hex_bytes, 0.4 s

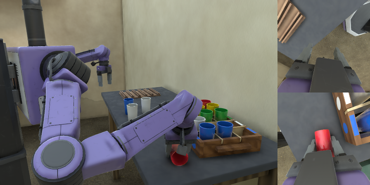R 120 361 605, -1 91 42, 100 0 3, 51. L -234 255 1312, 0 100 0, -58 0 -82, 74. Base. Camera 384, -1 24 97, 100 3 0

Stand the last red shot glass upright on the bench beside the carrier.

9298045CF8236FC7B5824800800800800800800359800800800
